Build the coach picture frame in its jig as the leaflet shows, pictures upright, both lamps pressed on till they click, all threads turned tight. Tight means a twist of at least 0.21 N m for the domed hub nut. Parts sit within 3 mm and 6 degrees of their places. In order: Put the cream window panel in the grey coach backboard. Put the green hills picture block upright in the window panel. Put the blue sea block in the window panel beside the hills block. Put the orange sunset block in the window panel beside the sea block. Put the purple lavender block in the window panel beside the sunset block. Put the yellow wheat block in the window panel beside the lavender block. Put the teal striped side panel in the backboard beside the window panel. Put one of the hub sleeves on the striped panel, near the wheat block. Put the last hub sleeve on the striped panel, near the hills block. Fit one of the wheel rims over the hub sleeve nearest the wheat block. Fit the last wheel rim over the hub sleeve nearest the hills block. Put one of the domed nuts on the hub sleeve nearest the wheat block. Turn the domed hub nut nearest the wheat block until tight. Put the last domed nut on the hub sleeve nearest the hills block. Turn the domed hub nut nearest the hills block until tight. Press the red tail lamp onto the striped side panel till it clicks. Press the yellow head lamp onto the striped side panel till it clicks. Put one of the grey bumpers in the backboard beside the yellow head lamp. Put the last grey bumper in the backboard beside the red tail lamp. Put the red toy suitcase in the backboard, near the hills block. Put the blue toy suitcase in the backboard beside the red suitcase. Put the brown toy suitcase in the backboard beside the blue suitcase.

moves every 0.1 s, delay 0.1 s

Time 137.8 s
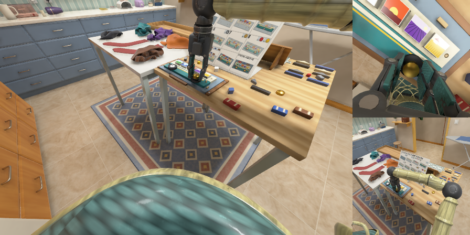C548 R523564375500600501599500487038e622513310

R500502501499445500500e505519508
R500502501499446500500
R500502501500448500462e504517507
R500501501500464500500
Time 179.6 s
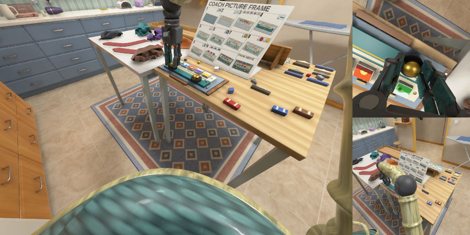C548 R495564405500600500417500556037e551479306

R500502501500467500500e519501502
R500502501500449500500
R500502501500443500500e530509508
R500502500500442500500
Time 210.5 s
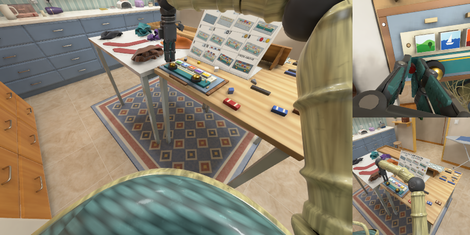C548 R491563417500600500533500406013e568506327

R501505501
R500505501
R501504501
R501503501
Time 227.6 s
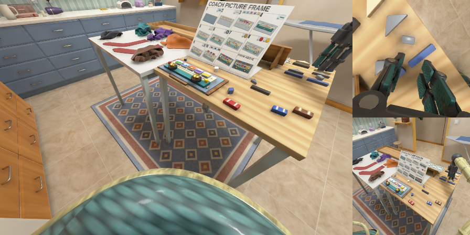C548 R675559389499600500483499401037e657516274

R511503506501496499500
R503504504
hold
hold
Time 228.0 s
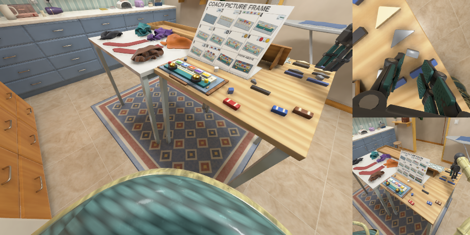C548 R677560390500600500487500401037e657517275

hold
R502501504500517500494
R504501506499534500500
R505500507499541500500e495491499
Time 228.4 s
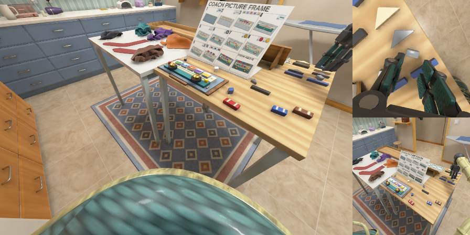C548 R678559391500600500463500407031e655516277

R505500507500541500500e497492498
R506501507500541500500e496490497
R505501507500541499500e495489498
R505500507500541499500e495490498
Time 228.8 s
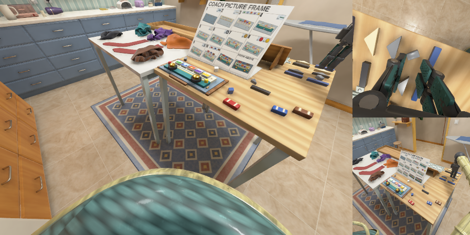C548 R680559393500600500421500439031e652515280

R505500507500541500500e495490498
R506501507500541500500e495489498
R505502507500538500500e495490498
R503503505500524500500e498492494
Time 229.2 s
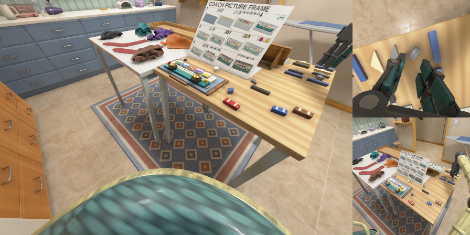C548 R682559396500600500400500502031e649514284

R502504502500509500500
R501504501
hold
hold
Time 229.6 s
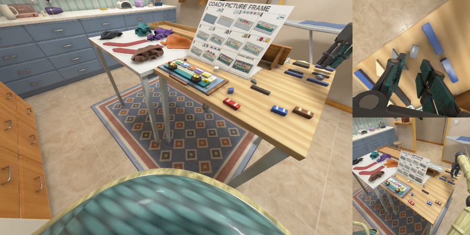C548 R683559396500600500401500510031e649514284

hold
R500504495500501500494
R499507489
R499511483500502500500
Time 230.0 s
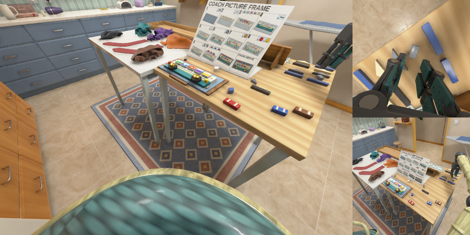C548 R683560393500600500401500511025e650513281

R498516482499502500500
R499520486499502500500
R499521493
R500518499500501500500e509500485
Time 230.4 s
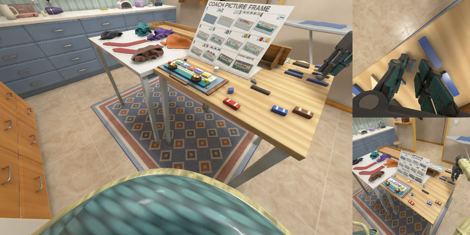C548 R682568387500600500401500514025e654512273

R500512501500500500475
R500507502
hold
R500503501
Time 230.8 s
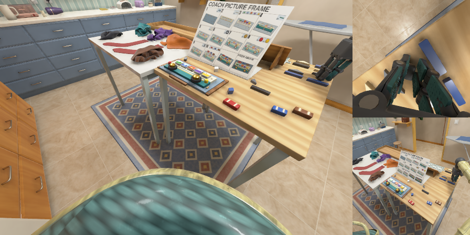C548 R682571387500600500401500514017e656514273

hold
hold
R503502503
R505502505
R504502505
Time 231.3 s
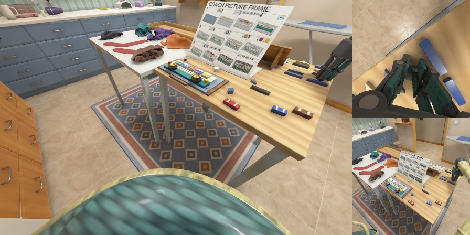C548 R683571388500600500401500514017e655514274

R503503504500500500510
R501503503500500500507
hold
R500501501
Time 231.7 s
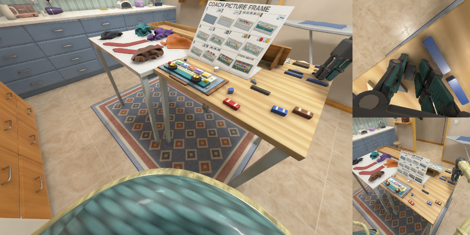C548 R683571388500600500401500514024e655515275

R500500500
R500501497
R499502494
R499501494
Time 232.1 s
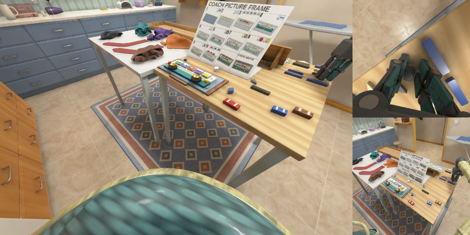C548 R683571387500600500401500514024e656514273

R500501497
hold
hold
R500501502500500500476
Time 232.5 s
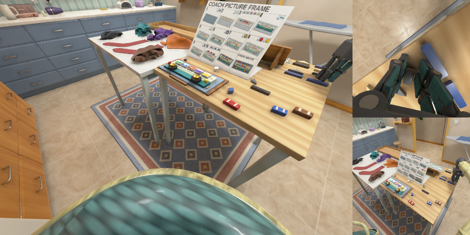C548 R683571386500600500401500514024e656514272

hold
hold
hold
hold
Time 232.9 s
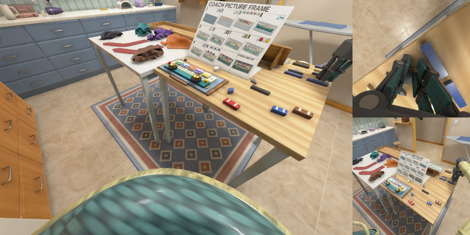C548 R683571386500600500401500514017e656514272

hold
R500494501
R500484501
R500474501500502500500
R497470501500503500500e495485491
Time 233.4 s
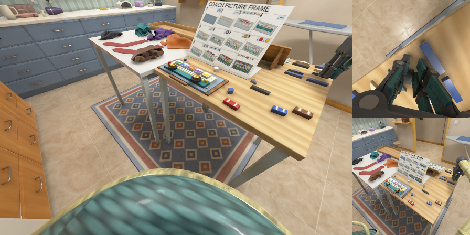C548 R683563386500600500401500516017e655511272

R482473498499504500500e495482484
R463480494499506500500e495476477
R448488492500507500500e495473471
R440497490500508500500e495475471
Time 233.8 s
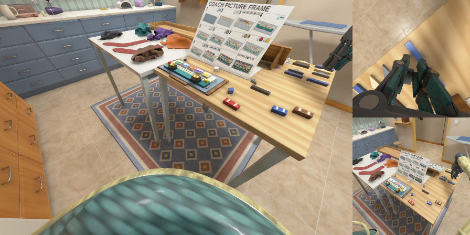C548 R666554382501600501403501524017e652504267

R438502490499508501500e494477474
R438502490499508501500e493478477
R437501490500508501500e491478480
R436502490500507501500e489478482
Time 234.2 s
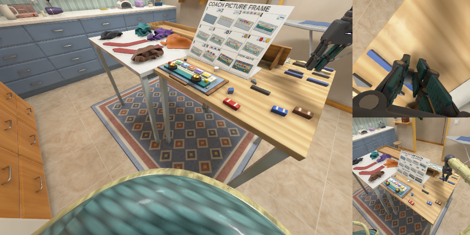C548 R643555378501600500406501535017e648495261

R437502490499507501500e487478486
R437502491499508501500e485478488
R437502491500508501500e482478490
R437501491500508501500e480477491
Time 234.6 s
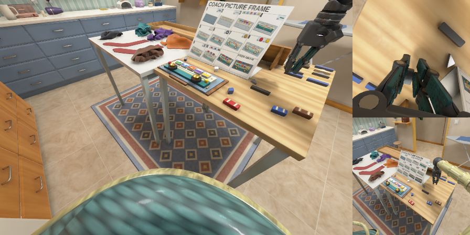C548 R615555373501600500411501545017e641487259

R437501491500508501500e478477494
R437502491500508501500e476477496
R436502492499508501500e474478498
R436501492499508501500e472478499
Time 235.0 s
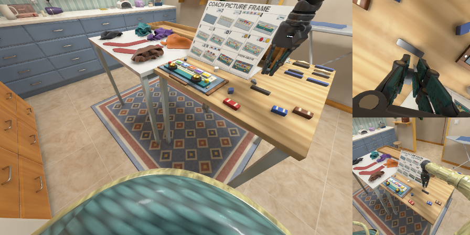C548 R588555368501600500417501555017e631478261

R436502493500507501500e469478499
R437502492500507501500e467477500
R436501493500508501500e465478501
R436502494500508501500e463479502
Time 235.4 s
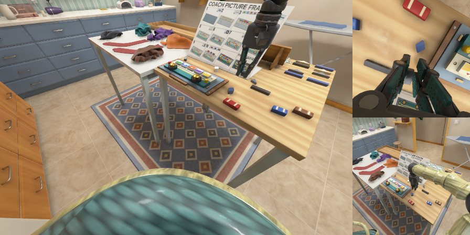C548 R561555364501600500424500564017e616470264

R437502493500507501500e461481501
R441503493500507501500e462482501
R450508495500506501500e468486502
R462515497e475491503
